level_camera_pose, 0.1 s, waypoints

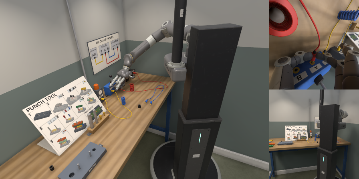R -181 654 1168, -40 79 -47, -27 -59 -76, 7, tips 0 -17 158, 30 93 177, 0 14 160, -30 105 172. Base. Camera 693, -3 50 87, 100 6 0
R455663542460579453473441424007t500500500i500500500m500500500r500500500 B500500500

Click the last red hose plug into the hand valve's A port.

R454664542461579454473442423000t500509495m500484491r500502499
